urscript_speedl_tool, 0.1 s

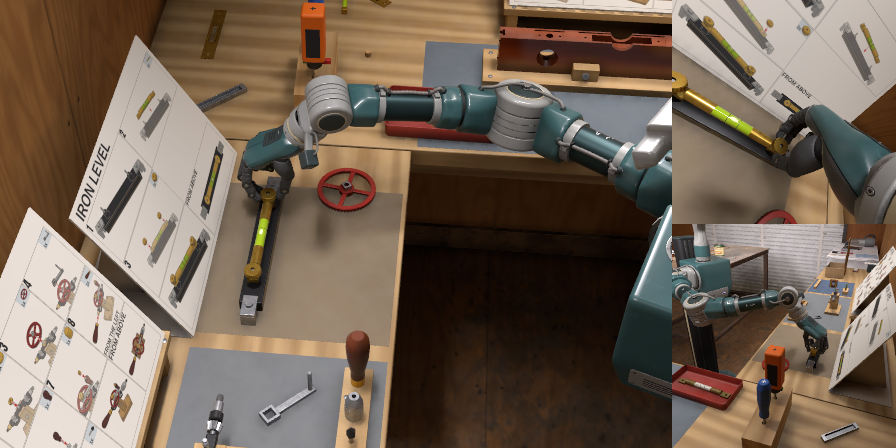R -134 1368 1331, 0 100 0, -99 0 12, 22, tips 15 29 124, 24 66 126, 6 65 125, -10 40 66, -21 39 60. Base. Camera 1426, -1 74 68, 100 1 0

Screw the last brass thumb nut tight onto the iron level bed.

speedl(in_tool([-0.006, 0.000, 0.005, -0.01, 0.03, 1.56]), a=5)
rq_move(245)
set_thumb([0.005, 0.079, -0.042])
set_index([0.002, -0.047, -0.020])
set_middle([0.000, -0.040, -0.025])
set_ring([0.000, 0.000, 0.000])
set_little([0.000, 0.000, 0.000])
set_base([0.000, 0.000, 0.00])
